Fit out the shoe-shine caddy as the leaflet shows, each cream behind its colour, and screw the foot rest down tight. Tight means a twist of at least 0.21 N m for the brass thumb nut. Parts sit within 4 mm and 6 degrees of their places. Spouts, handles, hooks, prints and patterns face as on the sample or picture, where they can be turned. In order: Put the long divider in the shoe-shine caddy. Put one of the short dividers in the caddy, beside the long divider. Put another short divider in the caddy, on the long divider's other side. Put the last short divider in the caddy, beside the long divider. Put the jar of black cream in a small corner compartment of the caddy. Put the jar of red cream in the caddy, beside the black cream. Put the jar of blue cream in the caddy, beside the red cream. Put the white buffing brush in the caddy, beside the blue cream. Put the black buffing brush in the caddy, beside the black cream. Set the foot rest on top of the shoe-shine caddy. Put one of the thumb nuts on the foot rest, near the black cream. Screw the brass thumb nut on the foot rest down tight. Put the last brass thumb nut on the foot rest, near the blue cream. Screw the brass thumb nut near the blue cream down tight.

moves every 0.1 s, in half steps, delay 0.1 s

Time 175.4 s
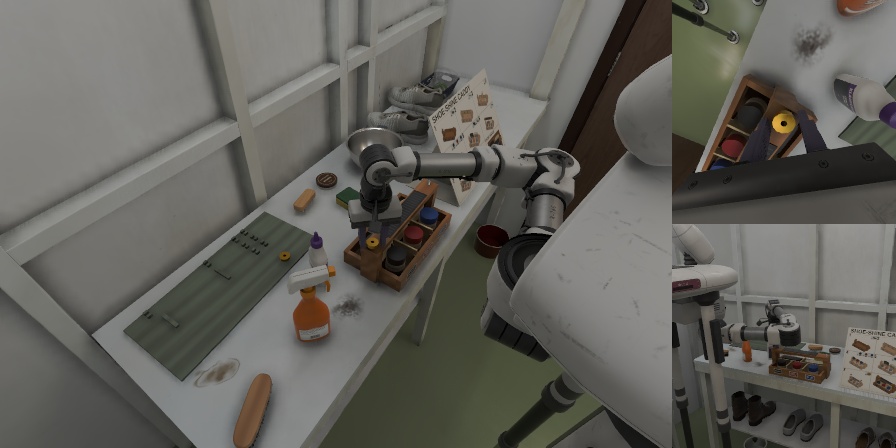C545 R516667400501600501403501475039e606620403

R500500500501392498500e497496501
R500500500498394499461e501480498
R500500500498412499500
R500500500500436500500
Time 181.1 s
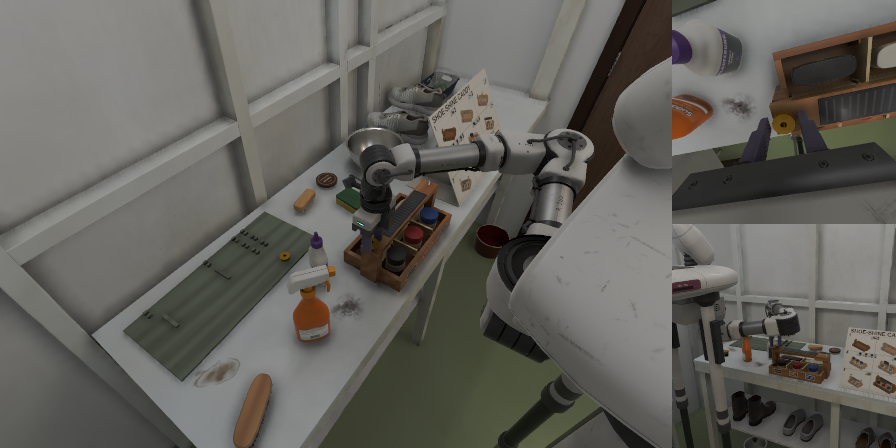C545 R516668400501600501550499586039e606609402

R500500500498390499500
R500500500498392499500
R500500500500392500500
R500500500500390500500e498526503
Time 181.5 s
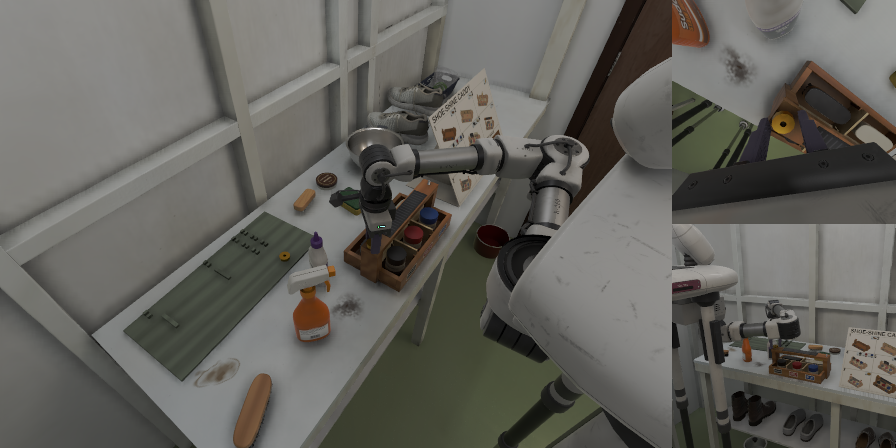C545 R516668400501600501472500596039e606613402

R500500500500390500500
R500500500500390500500
R500500500500390500500
R500500500498390499500
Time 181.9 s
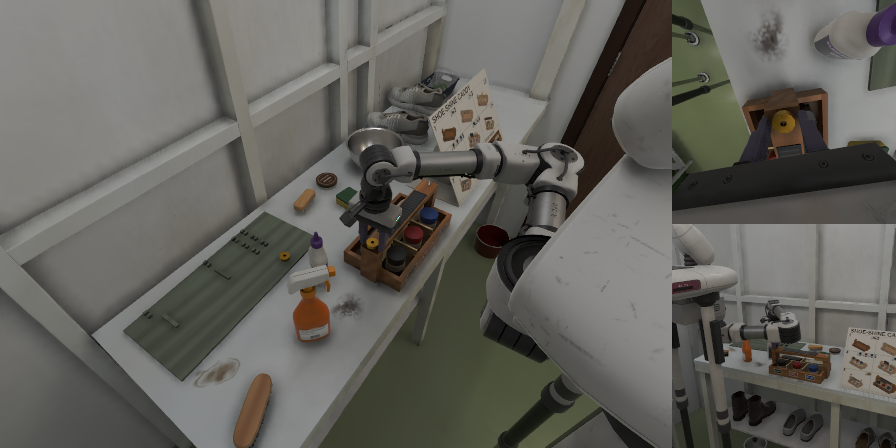C545 R516668400501600501411500546039e606618403

R500500500499390497500
R500502500500390500500
R500502500500390500500
R500500500500390500500e496522502
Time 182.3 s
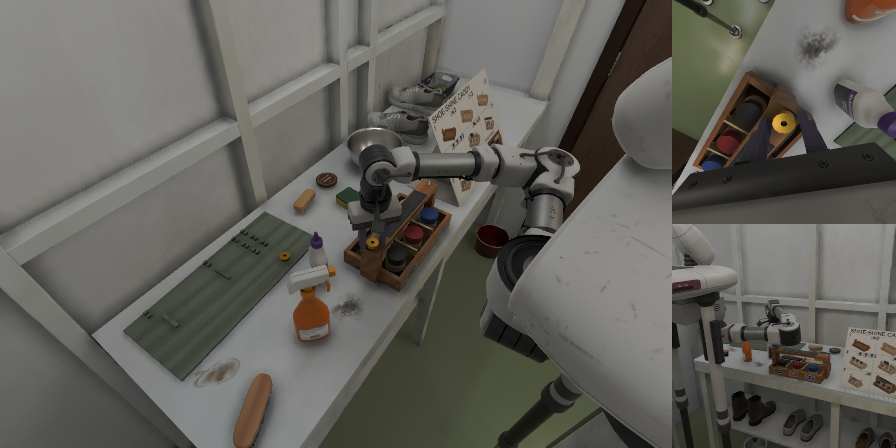C545 R516668400501600501406501467039e605620403

R500498500500394500461
R500500500500414500500
R500500500501438498500
R500500500501466498500
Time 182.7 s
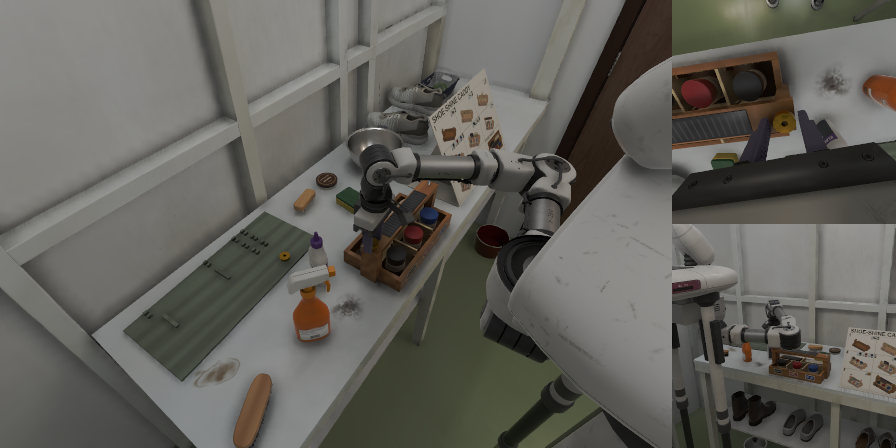C545 R516668400501600501453501412039e605624404

R500500500500490500500
R500500500500512500500
R502500501500534500500e505460496
R502500501500566500500
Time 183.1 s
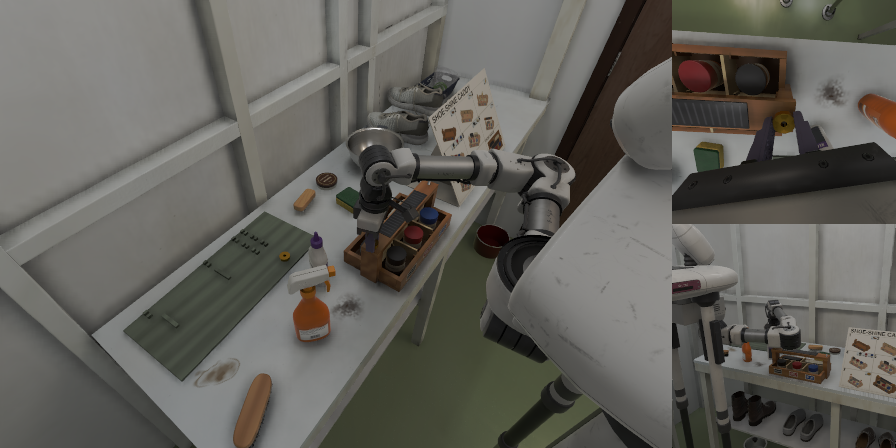C545 R516668399501600501464501407027e605624404

R502500501500594500500
R502500501500608500500
R502500501500610500500
R502500501500610500500
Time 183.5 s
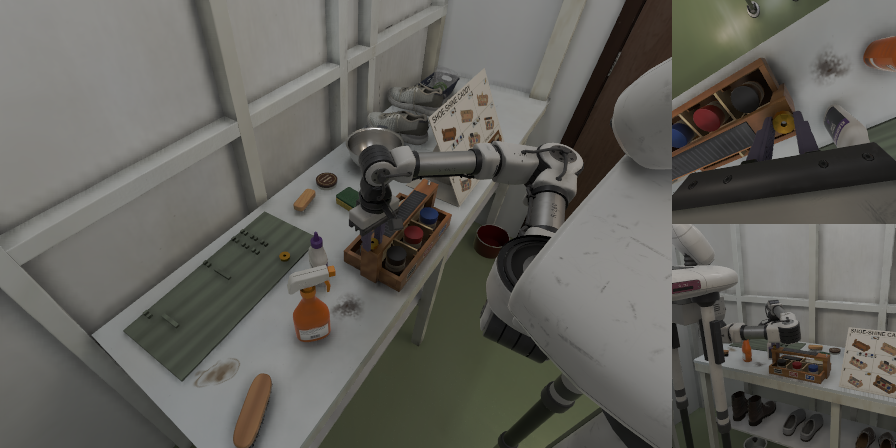C545 R516668399501600501423501437027e606617403

R502500501502610501500
R500500500502610501500
R500500500502610501500
R500500500502610501500
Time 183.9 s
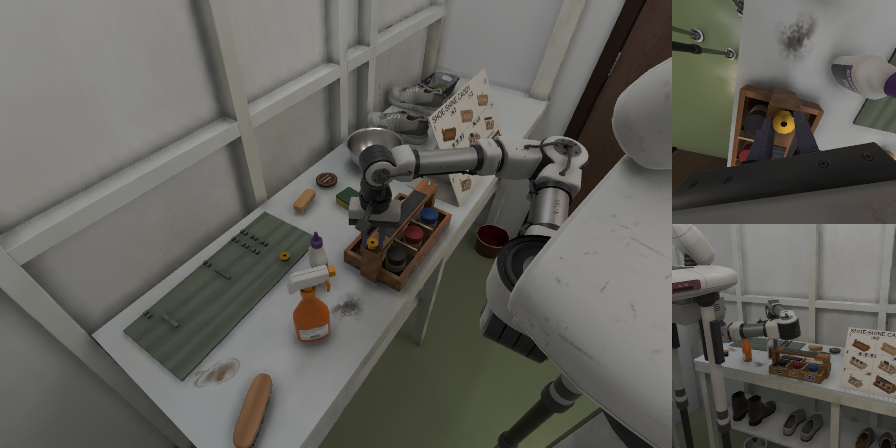C545 R516668400501600501403501523027e606612402

R499500502502610501500
R499500502502610501500
R499500502502610501500
R499500502502610501500
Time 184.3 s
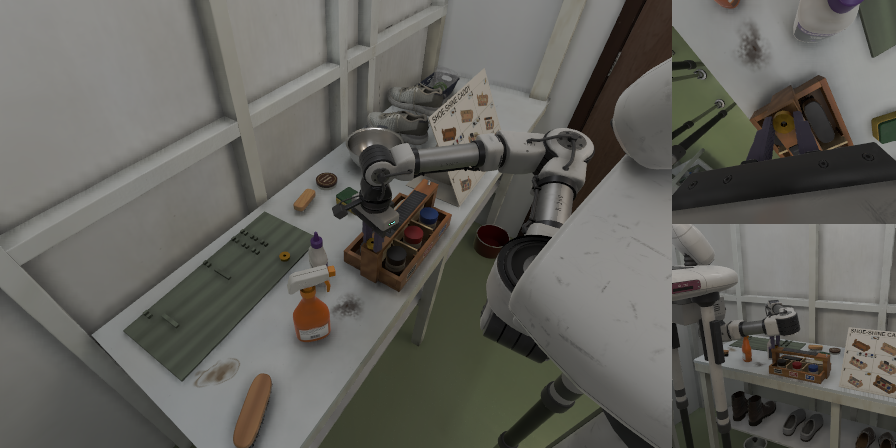C545 R516668399501600500450500586027e606608402

R499500502502610501500e500482496
R499500502503610499500e501488498
R499500502503610499500
R499500502503610499500
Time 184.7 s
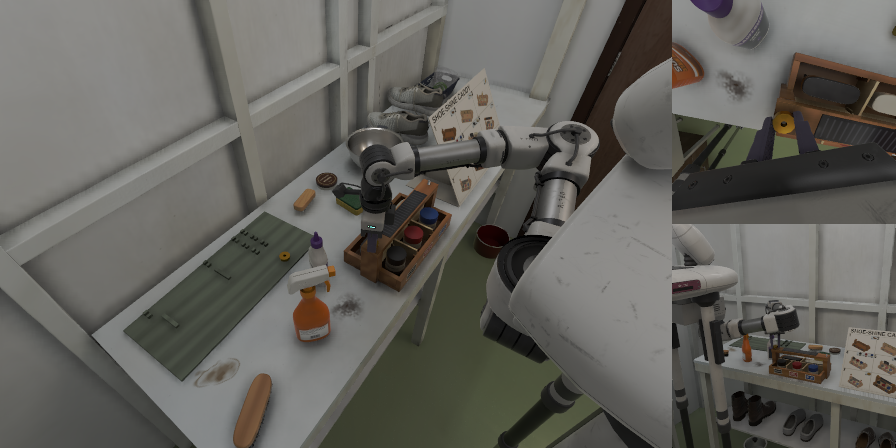C545 R516668399501600500528500596027e606604401

R499502502503610499500
R501502503503608499500
R501502503501608498500
R501502503501610498500
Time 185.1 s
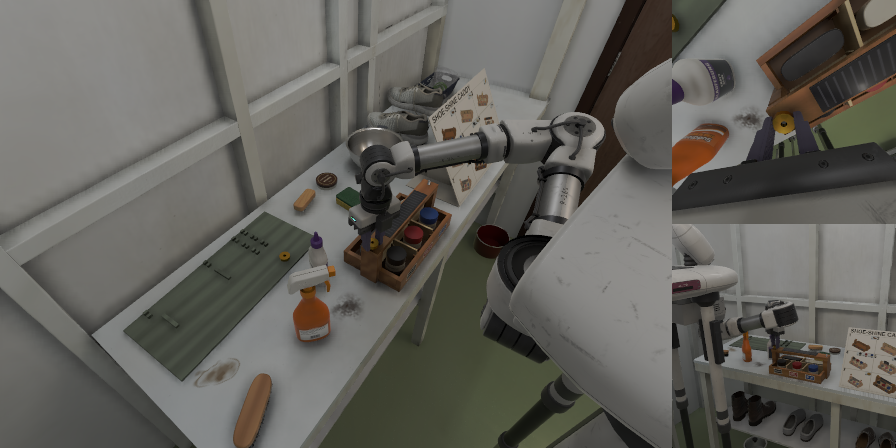C545 R516668399501600500589499546027e606598399

R501502503501610498500e497486498
R501502503501610498500e499500502
R501502503501610498500e501514506
R501502503501610498500
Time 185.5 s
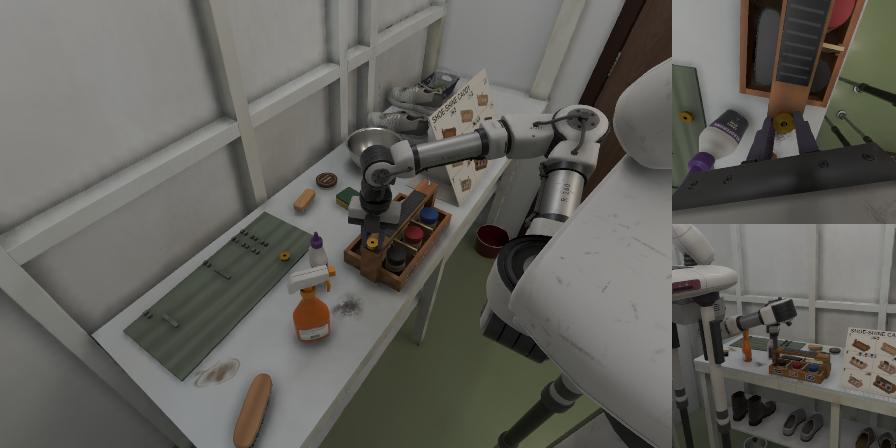C545 R516668399501600500595500467027e605595398

R501502503501606498512e495484497
R501502503501588498500
R501502503501564498500
R502502501500534500500
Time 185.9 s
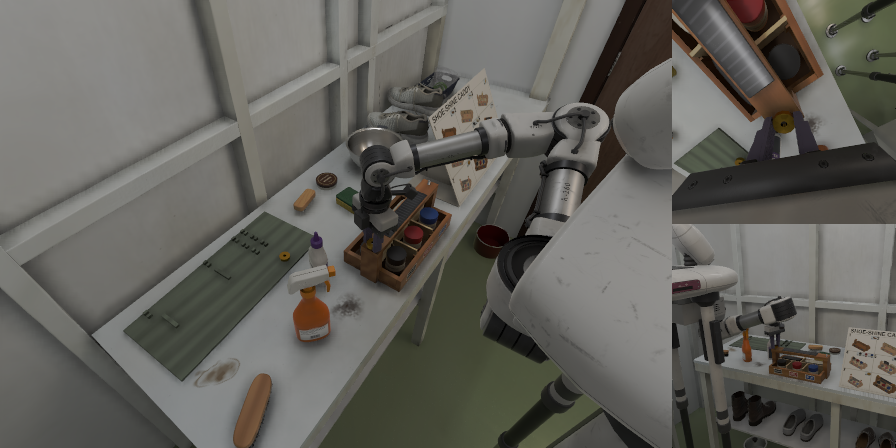C545 R516668399501600501547500412027e605593398

R502500501500512500500
hold
hold
hold
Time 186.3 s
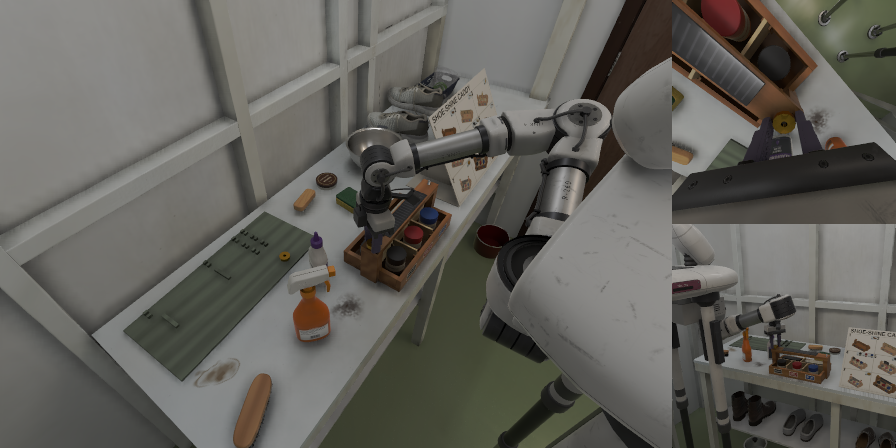C545 R516668400501600501533500405039e605591397

hold
R500502500501484498500
R500502500500464500500
R500500500500434500500
